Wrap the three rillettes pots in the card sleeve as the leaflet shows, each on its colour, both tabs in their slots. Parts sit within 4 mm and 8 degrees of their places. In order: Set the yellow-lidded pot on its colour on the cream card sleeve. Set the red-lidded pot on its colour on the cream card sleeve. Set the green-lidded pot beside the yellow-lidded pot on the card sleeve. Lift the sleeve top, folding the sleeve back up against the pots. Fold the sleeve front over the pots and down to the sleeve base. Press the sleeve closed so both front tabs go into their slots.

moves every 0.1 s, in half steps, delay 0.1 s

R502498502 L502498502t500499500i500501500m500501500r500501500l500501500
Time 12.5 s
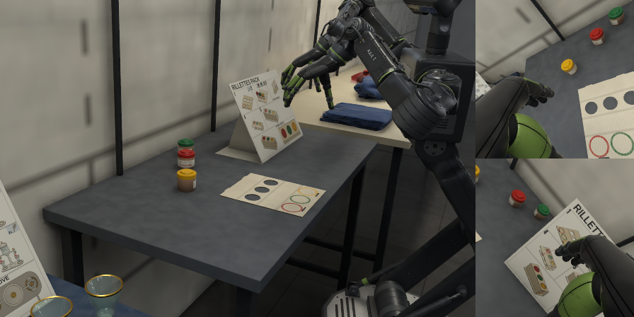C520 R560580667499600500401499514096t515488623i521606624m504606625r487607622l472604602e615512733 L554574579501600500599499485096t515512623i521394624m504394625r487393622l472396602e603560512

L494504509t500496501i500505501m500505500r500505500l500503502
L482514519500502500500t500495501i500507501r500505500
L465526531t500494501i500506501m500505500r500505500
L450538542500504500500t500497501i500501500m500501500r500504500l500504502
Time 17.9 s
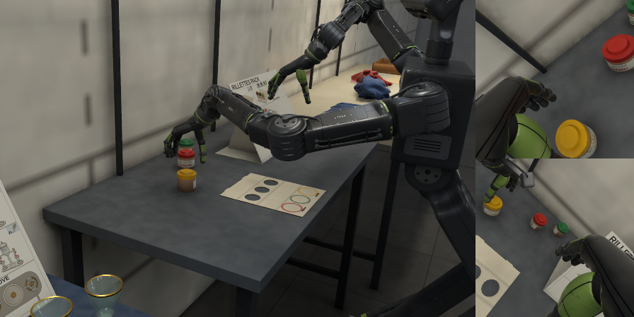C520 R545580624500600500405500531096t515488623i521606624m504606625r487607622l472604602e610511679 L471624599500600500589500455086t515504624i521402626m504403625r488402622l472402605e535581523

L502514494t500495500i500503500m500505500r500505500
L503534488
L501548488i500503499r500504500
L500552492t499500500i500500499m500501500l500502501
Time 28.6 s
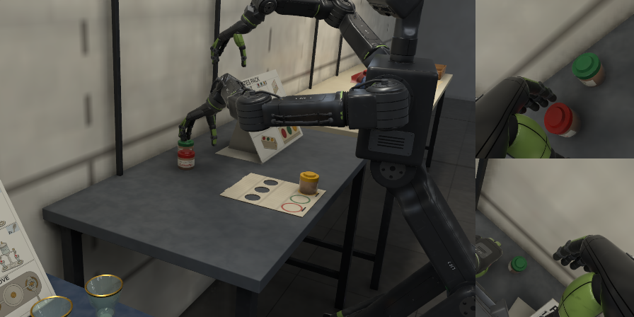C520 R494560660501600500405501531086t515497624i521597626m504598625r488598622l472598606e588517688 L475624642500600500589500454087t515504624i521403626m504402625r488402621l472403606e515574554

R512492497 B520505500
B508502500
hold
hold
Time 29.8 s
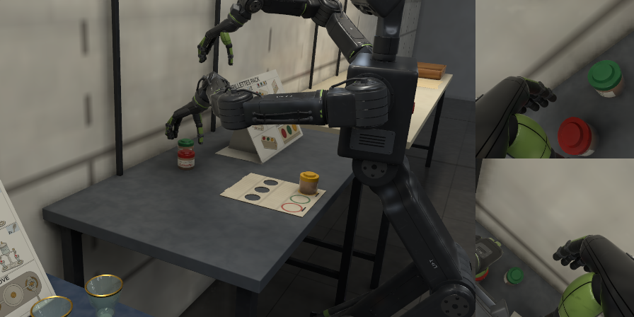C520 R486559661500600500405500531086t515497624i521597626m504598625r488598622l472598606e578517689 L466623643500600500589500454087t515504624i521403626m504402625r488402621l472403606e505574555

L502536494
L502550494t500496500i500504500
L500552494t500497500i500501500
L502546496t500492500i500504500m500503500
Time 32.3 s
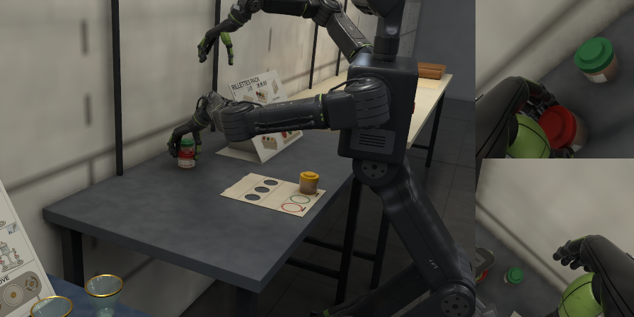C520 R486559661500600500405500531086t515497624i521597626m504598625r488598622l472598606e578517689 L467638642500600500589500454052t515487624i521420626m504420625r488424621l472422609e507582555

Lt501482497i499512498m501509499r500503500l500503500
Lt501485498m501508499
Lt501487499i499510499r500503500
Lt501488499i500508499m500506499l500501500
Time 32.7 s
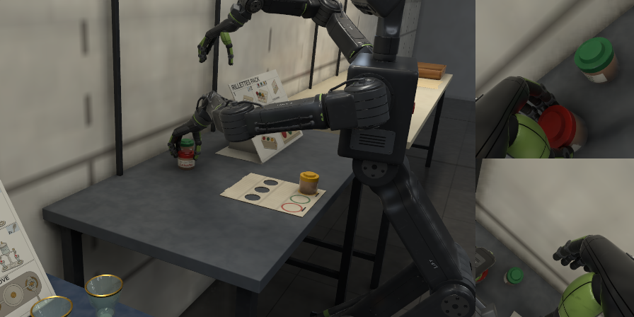C520 R486559661500600500405500531086t515497624i521597626m504598625r488598622l472598606e578517689 L467638642500600500589500454050t515486624i521421625m504421625r488427621l472425609e507582555

L502486496t501490499i500507499m500505499
L502466494t501490499i499506499
R498508498500504500500 L507446482t500491499m500504499e485470483
R490528502500510500500 L516434463500498500500
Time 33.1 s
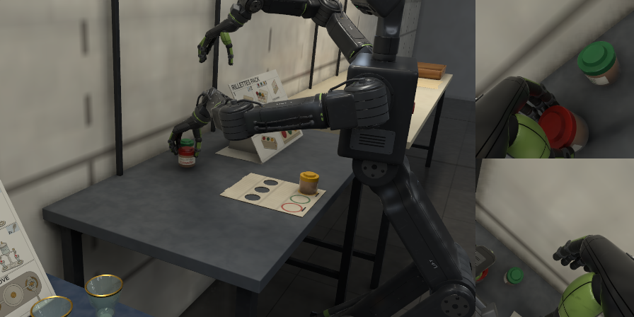C520 R486559661500600500405500531086t515497624i521597626m504598625r488598622l472598606e578517689 L467634641500600500589500454051t516487624i521421625m504421625r488428621l472425609e507581555

R482554505500518500500 L527440439500494500500
R472576507502526500500 L534458417500492500500i500505500
R467590511502530500500e453520482 L538474404500492498500
R463598512500532500500e447526478 L540480400500492498500
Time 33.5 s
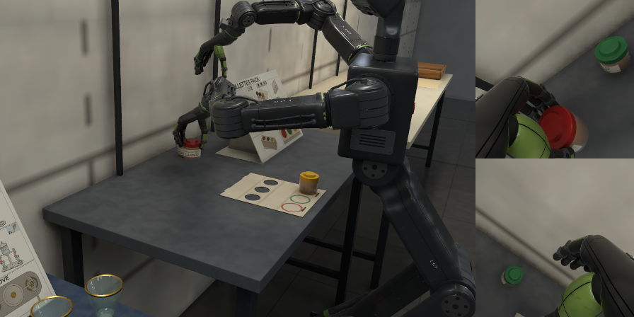C520 R481573663500600500411500545086t515497624i521597626m504598625r488598622l472598606e573520688 L472624628499600500591501458051t515487624i521421625m503421625r488428621l472425609e502576542

R463600514500534502500e441534475 L543482400500492500500
R465602516502534500500e437544471 L542484402498492500500
R463600514502534500500e437560473 L542484402498494498500
R463602514502534502500e435576473 L542484402500494498500
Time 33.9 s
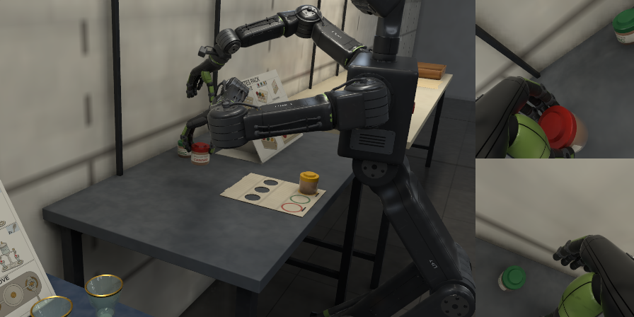C520 R473595666501600500425501566086t515497624i521597626m504598625r488598622l472598606e562527683 L481621607499600500593501463051t515487624i521421626m503421625r488428621l472425609e501576522

R465596514502532502500e441572467 L540484406500492498500
R467588513502530502500 L538486414498492498500
R473574511502526502500 L531488429498494498500
R482554509500520502500 L524490449498496500500
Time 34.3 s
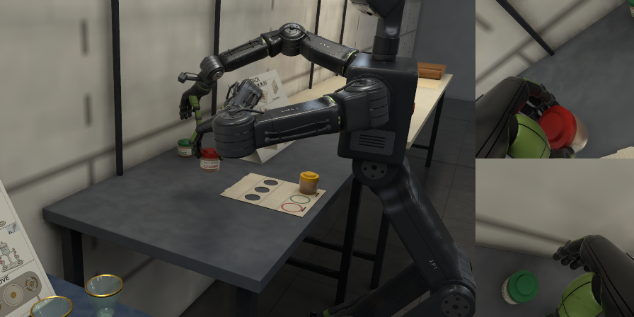C520 R465615669500600500442500582086t515497624i521597626m504598625r488598622l472598606e550541676 L489618588500600500595500468051t515487624i521421626m503421625r488428621l472425609e504575504

R490532508500512500500 L515492469
L509494486
hold
hold
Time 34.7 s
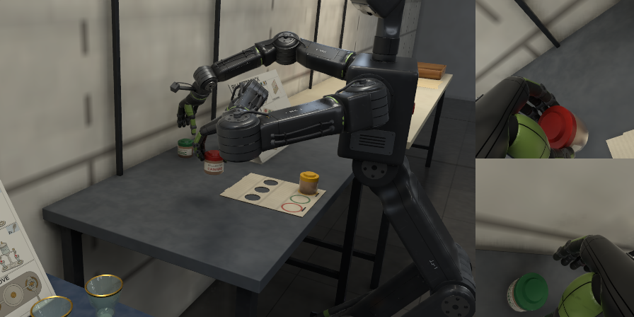C520 R462622670501600500448501586086t515497624i521597626m504598625r488598622l472598606e545548672 L491617582500600500595500469051t515487624i521421626m503421625r488428621l472425609e507574497

R502498500
hold
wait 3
R504498502 L502498504
hold
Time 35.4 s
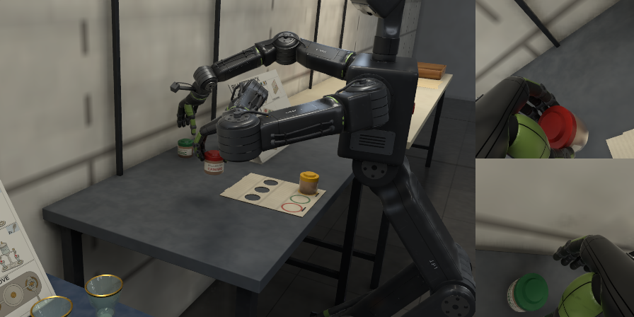C520 R462622670501600500448500586086t515497624i521597626m504598625r488598622l472598606e545548672 L491617582500600500595500469051t515487624i521421626m503421625r488428621l472425609e507574497

hold
hold
R502514498t500505500i500496500m500495500r500495500l500499501
R502534496
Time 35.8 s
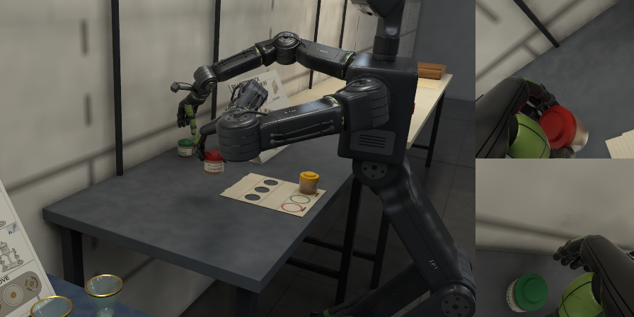C520 R462622670501600500448500586086t515497624i521597626m504598625r488598622l472598606e545548672 L491617582500600500595500469051t515487624i521421626m503421625r488428621l472425609e506574498

R504548496r500496500l501497501e492542498
R502550498t500503500l500497501
R502546500t500508500i500497500m500498500
R502534498t500499500i500499500m500499500
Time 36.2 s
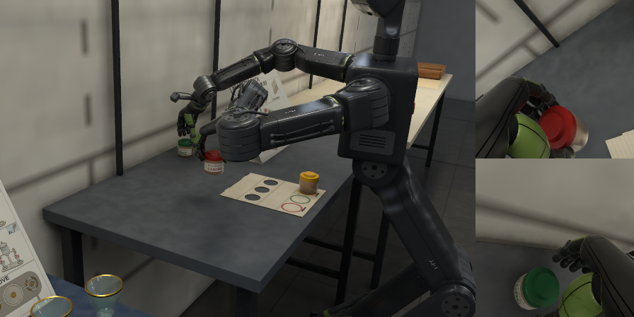C520 R462631670501600500449501586076t515502624i521593626m504593625r488593622l473592608e544555672 L491617582500600500595500469051t515487624i521421626m503421625r488428621l472425609e506574498

R504516498 Lt499491499
R504504500
hold
hold
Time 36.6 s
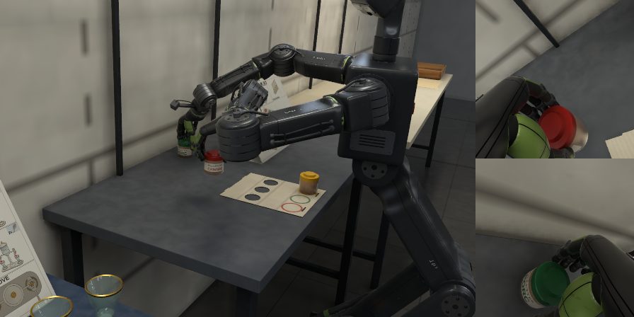C520 R462636669500600500448500586075t515502624i521592626m504592625r488593622l473590609e544558671 L491617582500600500595500469051t515487624i521421626m503421625r488428621l472425609e506574498

Rt500506500i500496500m500494500r500494500l500495501
Rt500512500i500490500m500488500r500488500l500490500
Rt500512500i500490500m500488500r500488500
Rt500509500i500490500m500495500r500495500l499499499
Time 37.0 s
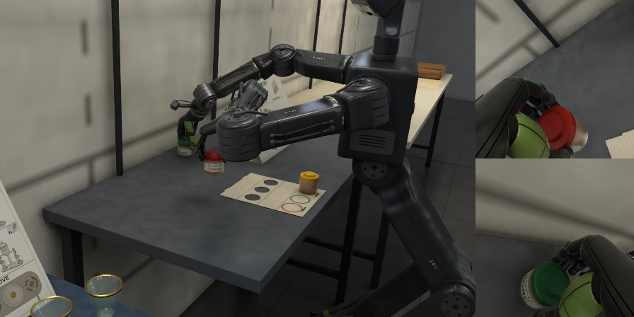C520 R462636669501600500448500586060t515509625i521585626m504583625r488585622l473581610e544558671 L491617582500600500595500469051t514487624i521421626m503421625r488428621l472425609e506574498

Rt500503500i500496500m500496500r500496500l499500499
Ri500499500m500499500r500495500l500497500
Rt500511499i500496499m500497499
Rt501519497i500491499m500496499
Rt501520497i500490499m500495499
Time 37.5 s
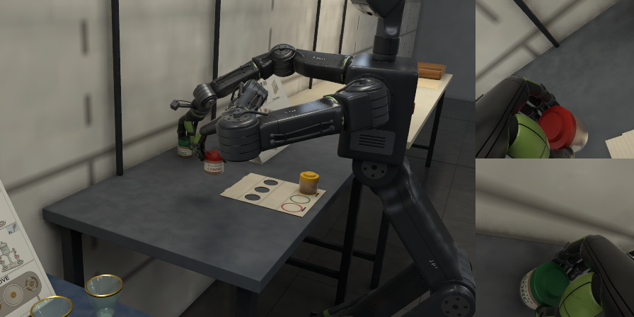C520 R462636669501600500448500586052t515513625i521581626m504579625r488577622l473579609e544558671 L491617582500600500595500469051t514487624i521421626m503421625r488428621l472425609e506574498

R502496500t501520497i499487499m500492499r500497500l500497500
Rt501516498i499488499
Rt501514498i499490499m500493499
Rt501512498i500491499m500494499r500499500
R504492498t501510499i500493499m500495499 Lt501491499
R506474496t501509499i500494499m501496499 L494496496500506500500
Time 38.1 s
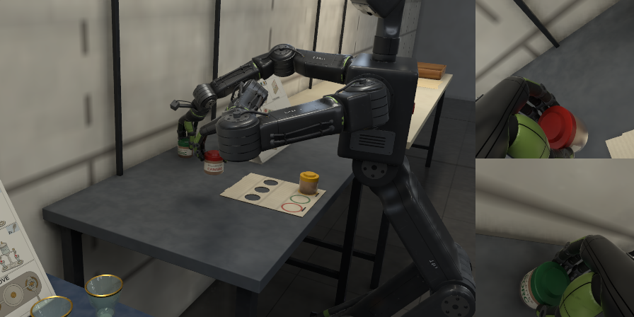C520 R462636669501600500448500586050t515515624i521581626m504578625r488574622l473575609e544559671 L491617582500600500595500469051t514487624i521421626m503421625r488428621l472425609e506574498

R510452492500498502500t501508499 L482496491500514500500
R527442473500488502500t500508499m500497500 L473496487500520500500
R548444450500480500500i500495500e525444527 L465496484500526500500
R567456431500474498500t500509499e527444525 L459496482500532500500
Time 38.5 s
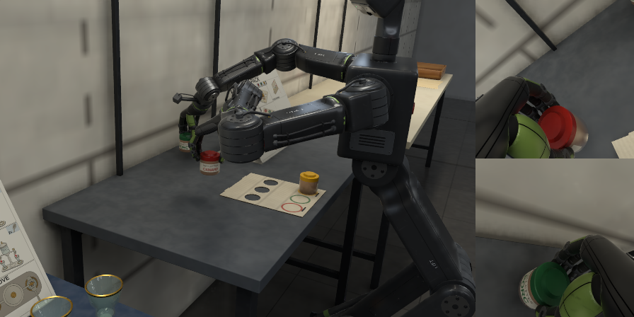C520 R465629667500600500445500584051t516514624i521581625m504578625r488573622l473575609e546553674 L487617581500600500592500461051t515487624i521421626m503421625r488428621l472425609e508574494

R576468421500470498500e527454523 L455496480502534500500
R580478419498470498500e525466521 L459496482502530500500
R580480419498468498500e521474517 L463496484500526502500
R578478417498468500500e516474509 L472494489500520502500
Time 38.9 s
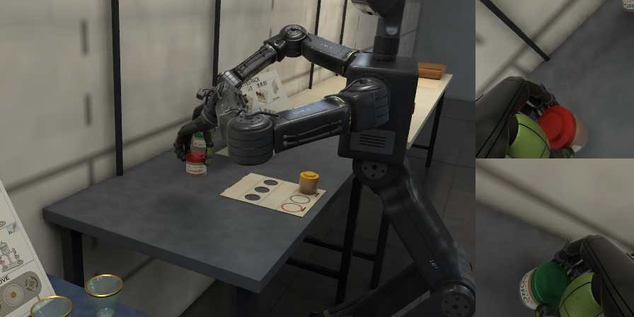C520 R480621651500600500429499571051t515514624i521581625m504578626r488573622l473575609e552542680 L478617577501600500580499440051t515487624i521421626m503421625r488428621l472425609e512572486

R578476419498468500500e512474503 L482494491502514502500
R575478423498470498500e506476494 L492496496
R567480431500474498500
R552484446500480498500
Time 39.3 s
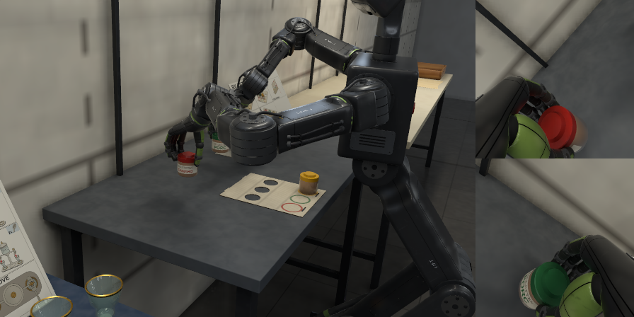C520 R496617634499600500415499552051t515514624i521581625m504578626r488573622l473575609e555536681 L473617575500600501573501432051t515487624i521421626m503421625r488428621l472425609e513571484

R538488464498486498500 L502496502
R519494483498492500500
hold
R504498500
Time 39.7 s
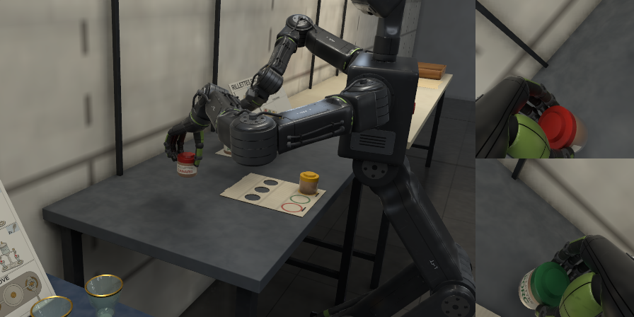C520 R504615626500600500409500542051t515514624i521581625m504578626r488573622l473575609e555534680 L473617575500600501573501432051t515487624i521421626m503421625r488428621l472425609e513571484

hold
hold
hold
B497501500
Rt500507500i499495500m501496499 B489505499
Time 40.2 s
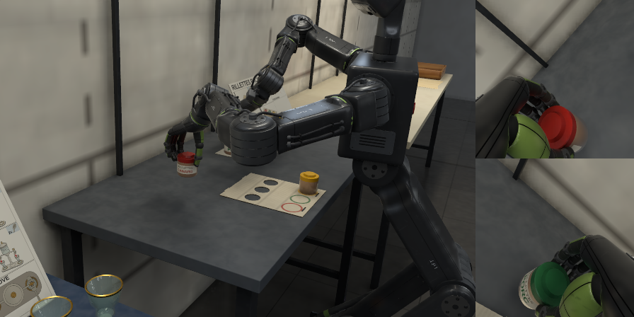C520 R504615625500600500409500542051t515514624i521581625m504578626r488573622l473575609e555535680 L473617575500600501573501432051t515487624i521421626m503421625r488428621l472425609e513571484

B478510498
B467515497
Rt500509499 B456519496
B448522496
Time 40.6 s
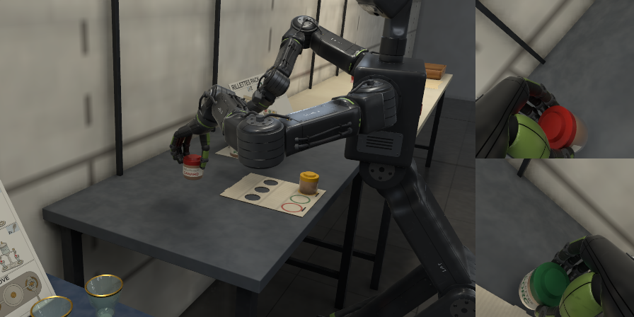C520 R510616621500600499410500543051t515513625i521581626m504578626r488573622l473575609e562534674 L479617570500600500573500432051t515487624i521421626m503421625r488428621l472425609e520571478

B443524495
B441525495
B441526495
B444525495
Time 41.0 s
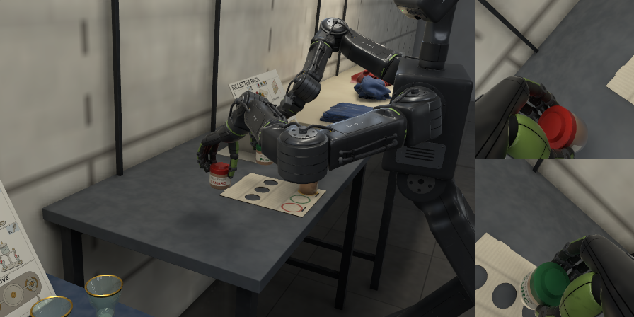C520 R531615604500600500410500544051t515514625i521581626m504578625r488573622l473575609e583534657 L499617554500600501572501431051t515487624i521421626m503421625r488428621l472425609e538571463

B449522496
B455519496
B465515497
B476511498
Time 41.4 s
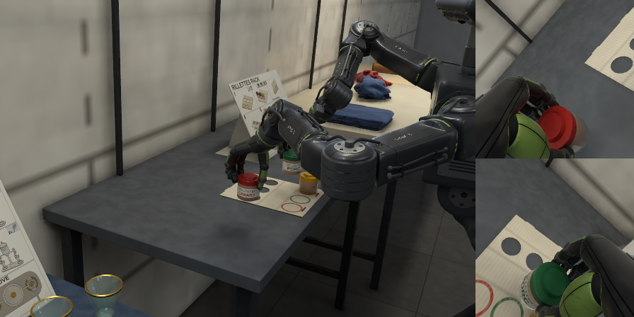C520 R550615588500600500411500545051t515514625i521581626m504578626r488573622l473575609e602535641 L517617539500600501571501430051t515487624i521421626m503421625r488428621l472425609e554571448

B488505499
hold
R496500506
hold
